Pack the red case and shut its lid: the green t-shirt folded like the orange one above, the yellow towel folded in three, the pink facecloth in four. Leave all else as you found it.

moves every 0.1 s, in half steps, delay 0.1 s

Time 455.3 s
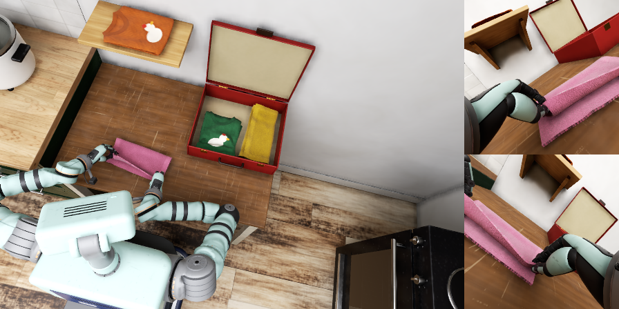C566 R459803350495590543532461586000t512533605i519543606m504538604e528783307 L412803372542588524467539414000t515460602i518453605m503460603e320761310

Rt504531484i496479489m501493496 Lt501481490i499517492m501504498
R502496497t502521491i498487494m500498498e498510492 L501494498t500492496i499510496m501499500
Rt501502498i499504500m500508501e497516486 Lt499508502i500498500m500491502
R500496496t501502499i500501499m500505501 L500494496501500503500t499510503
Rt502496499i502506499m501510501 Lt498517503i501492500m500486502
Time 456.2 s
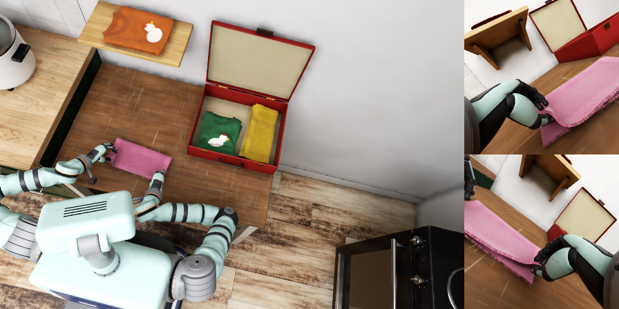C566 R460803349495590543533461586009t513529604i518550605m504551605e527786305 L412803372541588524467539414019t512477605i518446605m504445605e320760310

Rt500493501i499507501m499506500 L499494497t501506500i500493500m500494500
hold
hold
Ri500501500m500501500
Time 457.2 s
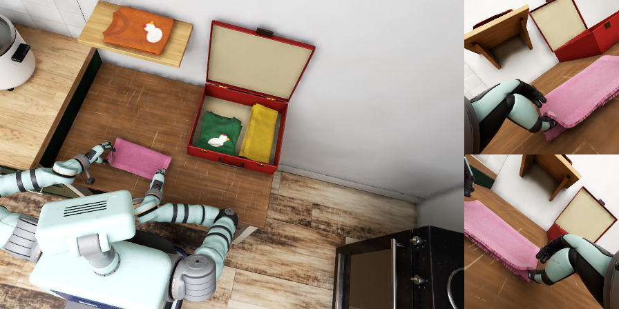C566 R461801348495591541532463587025t513521605i518558605m503558605e528787304 L409802370539589523467537413032t513483604i518438605m503439605e319757309

R505476492491490499500t500499500 L474486488496498507500
R504472498489488498500 L483478494495496508500
R503468502489486498500i500501500 L486472496492496509500
R501468503489486498500 L489468498493496507500
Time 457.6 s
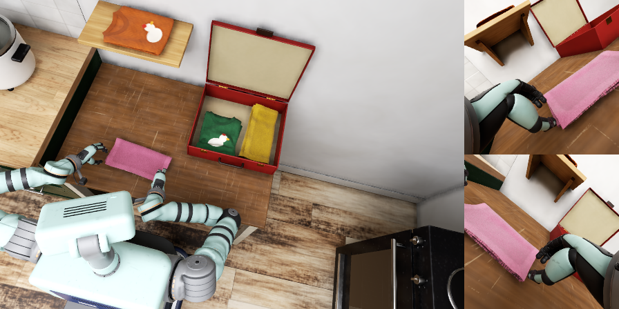C566 R462796346493594533524469592025t513520605i518558605m503558605e530786304 L403799368533592521467532411032t513483604i518438605m503439605e316747308

R499468502487486499500m500501500e506474520 L491464499495496508500
R498472503488486500500 L489464498495496508500
R500474504491486499500t500499500 L491466499495496508500
R500478504492484497500 L493468500496498507500
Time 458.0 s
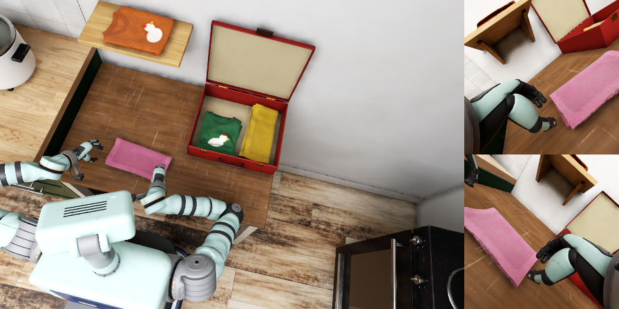C566 R461790347490597523512478597026t513520605i518559605m503559605e532779309 L400791368526595517468525408032t513483604i518438605m503439605e316733310

R497480505493484496500i500501500m500501500 L494468498497498505500
R496480507495484497500 L492470497495498504500
R493482507495482497500t500499500 L491472499495498504500
R490482508495482497500 L493472500497498505500
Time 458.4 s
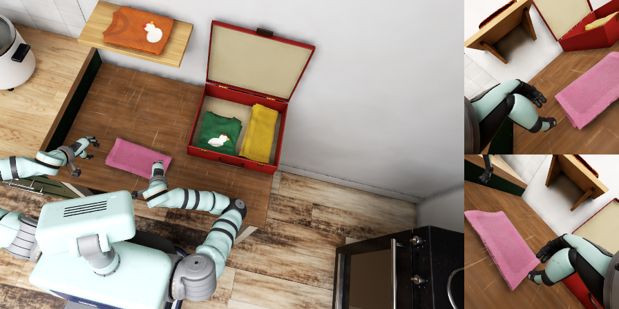C566 R460786349491598517499483598028t512519605i518560605m503560605e534774312 L398785369523596514469520407032t513483604i518438605m503439605e317724310

R489482510494484498500i500501500 L493472500497498505500
R489484510494484498500 L493472500497496505500
R489484510495482497500t500499500m500501500 L493472500497496505500
R488486511495482497500 L494472498496498507500
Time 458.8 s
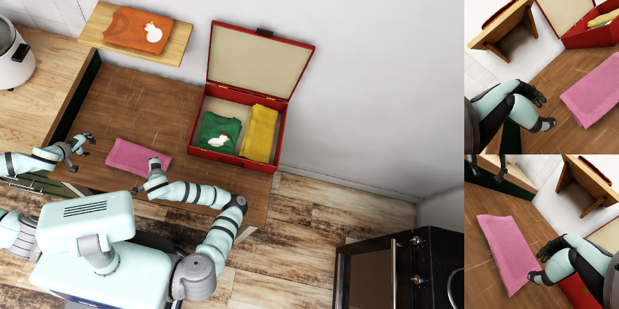C566 R457783351491599511486487598029t512519605i518560605m503560605e534769314 L396780369519598512471517406032t513483604i518438605m503439605e318718309

R486488510495482497500 L494472498496498507500
R486488510497482498500 L494472501497498505500
R486490510494484498500t500499500i500501500m500501500 L493474500497498505500
R486492510494484498500 L494474498497498505500
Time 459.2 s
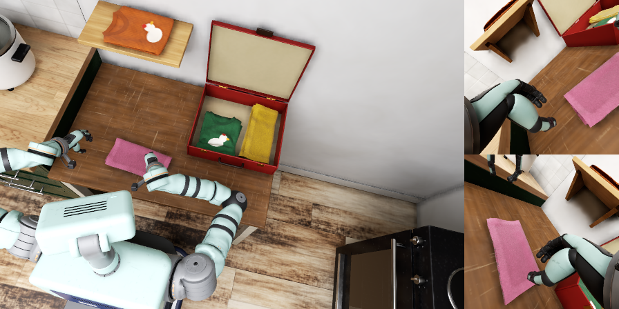C566 R454782354492599507474491596030t512518605i518561605m503561605e533767316 L395775370515598509471513405032t513483604i518438605m503439605e319715308

R486494510495482497500 L494472498497498505500
R486496510497482498500 L493472500497498505500
R485496509498482499500t500499500 L493474500498498503500
R485496509499482497500 L493474500498498503500
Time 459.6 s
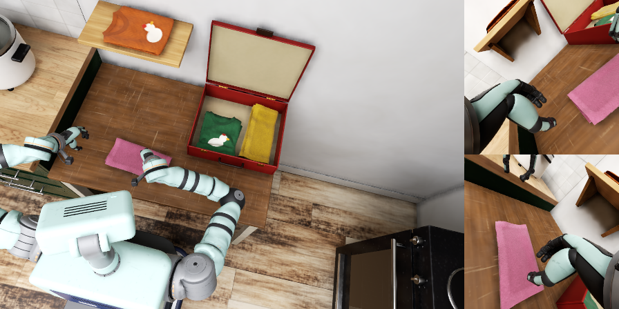C566 R451781357494600502461496592031t512518605i518561605m503562605e531766318 L393770370511599507472510404032t513483604i518438605m503439605e320711306

R485496509499482497500i500501500m500501500 L493472500497498505500
R485496509499482497500 L493472500
R482498510499482497500t501499500 L493474500498498503500
R480498509499482497500 L493474500498498503500
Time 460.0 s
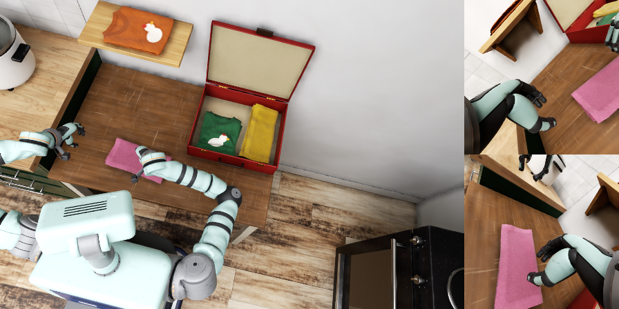C566 R447781359496600500448498586033t512517605i518562605m503562605e528765320 L391764371509600505473507404032t513483604i518438605m503439605e320707305

R482496510498484496500i500501500m500501500 L493474500497498505500
R482496510498482496500t500499500 L494474501
R479496510499482497500 L494474501500498504500
R479496510499482497500 L493474500498498506500
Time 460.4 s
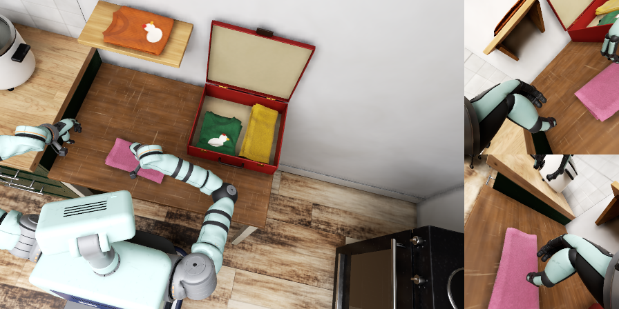C566 R442781362500600498436501577035t513516605i518563606m503563605e522763322 L389759372505600503475504403032t513483604i518438605m503439605e321706304

R477496509499482497500t500499500 L493474500497498505500
R477498509498482499500 L494474501498498503500
R477498509499482497500t500499500i500501500m500501500 L493474500498498503500
R477496509499482497500 L493474500498498503500
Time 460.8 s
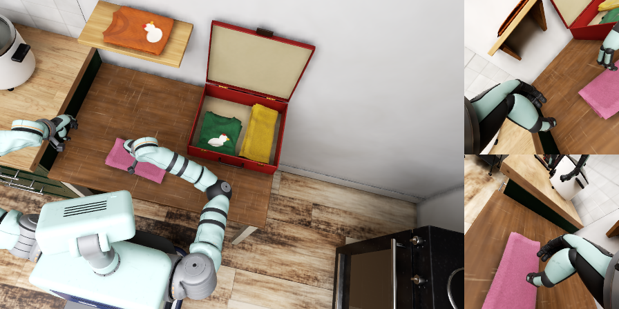C566 R437781365502600497426504567036t513515605i518563606m503564605e517761324 L387754372502600501476501403032t513483604i518438605m503439605e320708305

R479496508499484497500 L493476500500498504500
R488496504500490500500
R497496501 L499494497
hold
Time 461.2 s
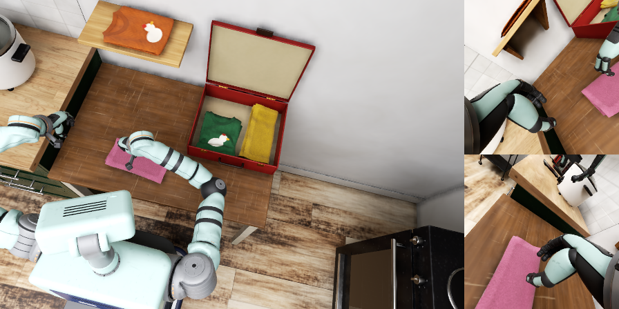C566 R433781367504600496420505560037t513515605i518564606m503564605e514760325 L386751373500600500477500403032t513483604i518438605m503439605e320709306

hold
R485502505501496498500t500499500 L499496497
R467506515499490497500 L499496497
R462510519499486497500
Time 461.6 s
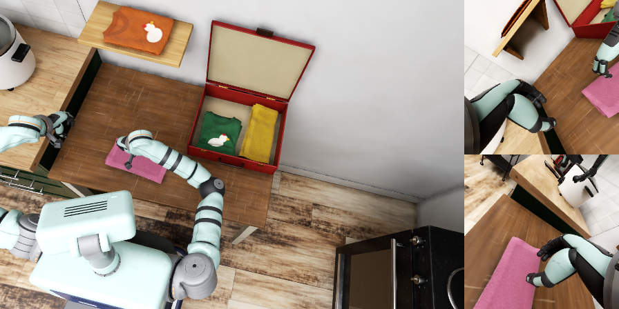C566 R430782368505600496418506557037t513515605i518564606m503564605e509760326 L387751373500600500477500403032t513483604i518438605m503439605e320709306

R463512517499486497500i500501500
R467512515501486498500
R470514514501486498500t500499500m500501500
R471516512501488498500
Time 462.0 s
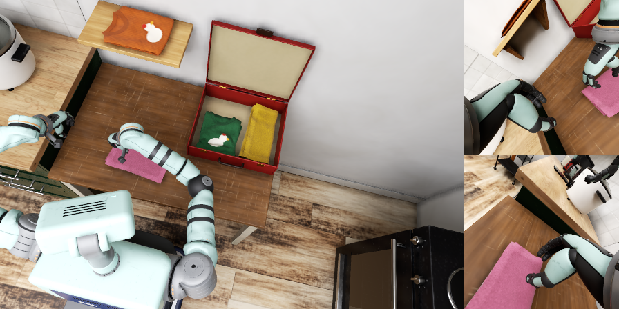C566 R422786373507600496413508548038t513514605i518565606m503564605e500759327 L386751373500600500477500403032t513483604i518438605m503439605e320709306

R471516512501488498500
R472518511498486499500
R473520509498488499500
R475522510501490498500e462482500
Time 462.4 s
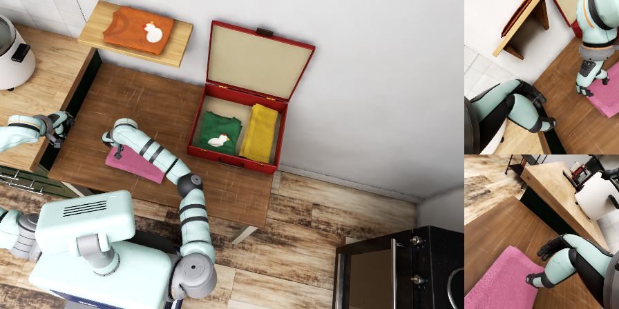C566 R416790375509600496409510540039t513514605i518565606m503565605e493758327 L386751373500600501477500403032t513483604i518438605m503439605e320709306

R476524508501492498500e466474502
R476524508499494497500e458476499
R476528508499494497500e451480495
R481532507501494498500e455484493
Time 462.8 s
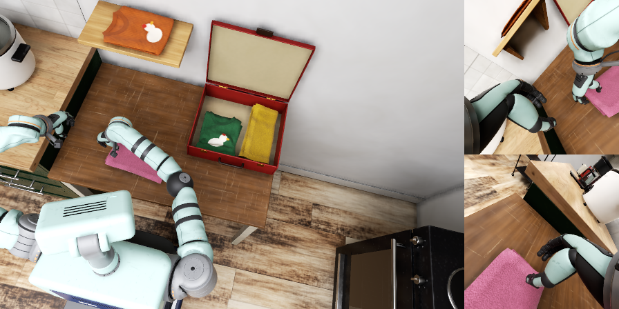C566 R410796378511599495407512534039t513514605i518565606m503565605e485753327 L386751373500600500477500403032t513483604i518438605m503439605e320709306

R488532504501494498500e459488490
R494534498e468496491
R499532497e479502492
R502518497e487502499
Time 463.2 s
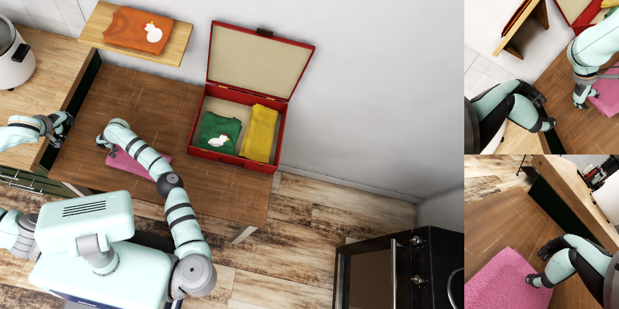C566 R408805379513599496406513531039t513514605i518565606m503565605e477751325 L386751373500600501477501403032t513483604i518438605m503439605e320709306

R502504497500500500500e492500497
R502496497
hold
hold
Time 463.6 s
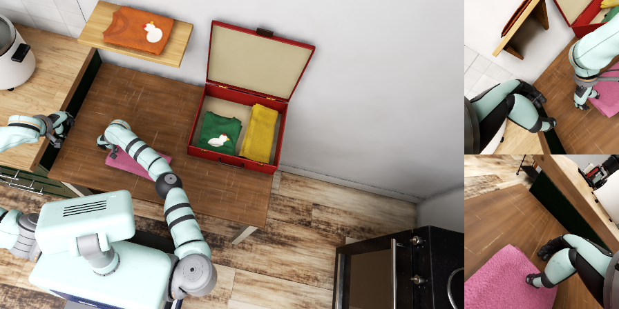C566 R408806379513599496406514531039t513514605i518565606m503565605e476751325 L386751373500600500477500403032t513483604i518438605m503439605e320709306

hold
R503496495
R504496493
hold
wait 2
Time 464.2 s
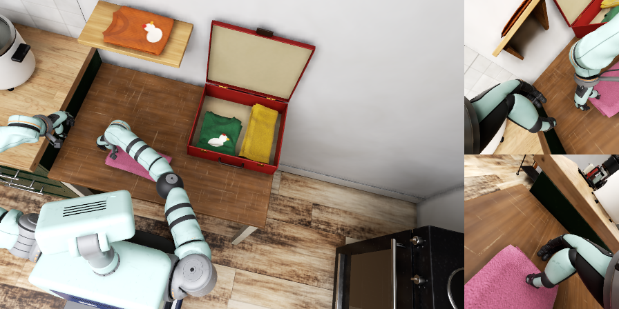C566 R408806379513599496406514531039t513514605i518565606m503565605e477751325 L386751373500600500477500403032t513483604i518438605m503439605e320709306

hold
R502498497
R502500497
R503500495
hold
R502498497
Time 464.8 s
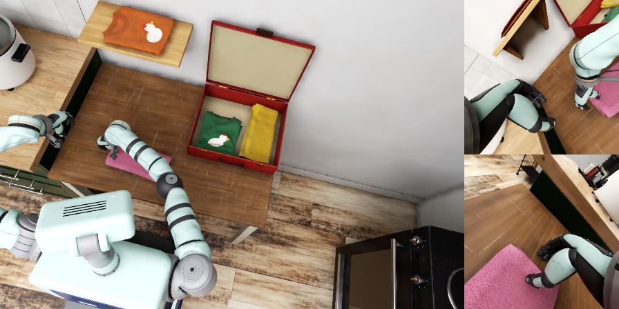C566 R408807379513599496406514531039t513514605i518565606m503565605e477752325 L386751373500600500477500403032t513483604i518438605m503439605e320709306

R504500498
R503500495
hold
R502498497
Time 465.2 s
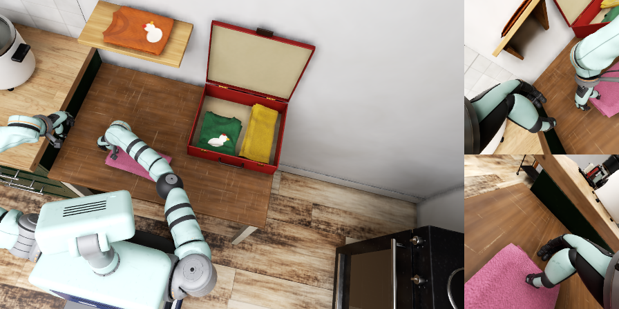C566 R408808379513599496406514531039t513514605i518565606m503565605e477752325 L386751373500600501477500403032t513483604i518438605m503439605e320709306

R502500497
Ri500501500
hold
hold
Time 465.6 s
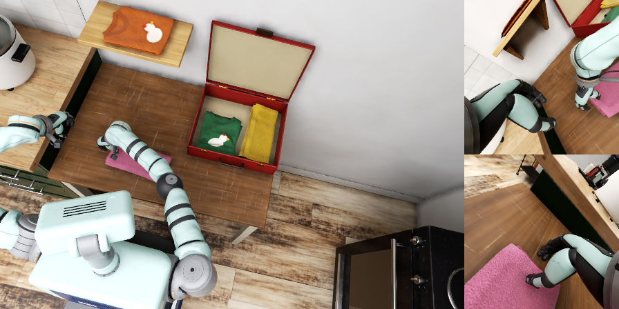C566 R408808379513599496406513531039t513513605i518565605m503565605e476752324 L386751373500600501477501403032t513483604i518438605m503439605e320709306

R505502496502500501500
R505502496502500504500
R505502496501500506500t500501500i500499500m500499500
R505500496
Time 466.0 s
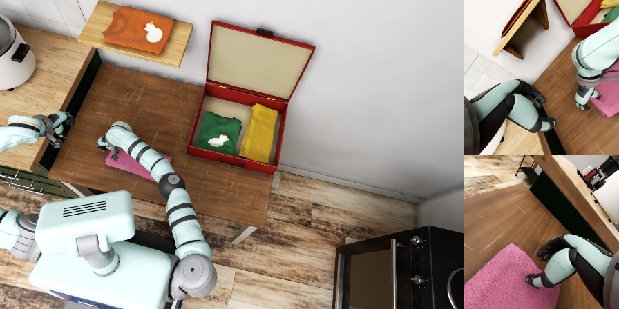C566 R408808379510599497406510531039t512514605i518565605m503565605e479753325 L386751373500600501477500403032t513483604i518438605m503439605e320709306

R506500494501500498500t500503500
R506500494t501512498i500493499m500496499
R508500495499500497500t502519496i500487498m500494499
Rt503528491i499481495m501490497
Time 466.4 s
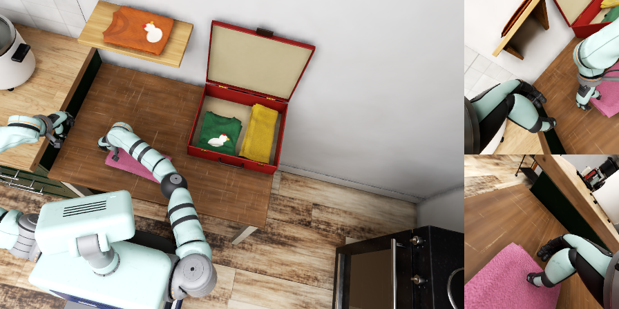C566 R409808379511599497406511531026t513521604i518559605m503562605e480753325 L386751373500600501477500403032t513483604i518438605m503439605e320709306

R505500496499500497500t502521493i499486496
R505500496t501511497i500493498m500494499
R506500494499500497500t500504500i500496500m500496500
R508500495499500497500t500502500i500497500
